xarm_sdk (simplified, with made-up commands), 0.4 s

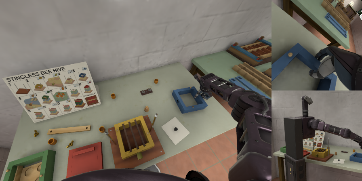R 565 -397 36, -7 23 -97, 29 -93 -24, 34, tips 13 16 105, 20 62 105, 5 63 105, -8 34 56, -17 33 50. Base. Camera 125 3 643, 60 5 -80, 8 -100 0
arm.set_servo_cartesian([565.1, -396.8, 35.7, -166.0, 0.0, 17.1])
arm.set_gripper_position(359)
arm.move_thumb(12.7, 15.9, 104.7)
arm.move_index(20.1, 62.4, 105.3)
arm.move_middle(5.2, 62.7, 105.2)
arm.move_ring(-8.3, 33.5, 55.9)
arm.move_little(-17.5, 32.6, 50.2)
base.move(0.0, 0.0, 0.0)

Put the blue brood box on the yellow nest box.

arm.set_servo_cartesian([564.5, -397.6, 34.2, -166.0, -0.1, 17.0])
arm.set_gripper_position(213)
arm.move_thumb(12.7, 24.9, 104.7)
arm.move_index(20.1, 53.4, 105.3)
arm.move_middle(5.2, 53.7, 105.2)
arm.move_ring(-9.1, 33.6, 55.4)
arm.move_little(-17.9, 32.6, 49.6)
base.move(-0.1, 0.1, 0.0)
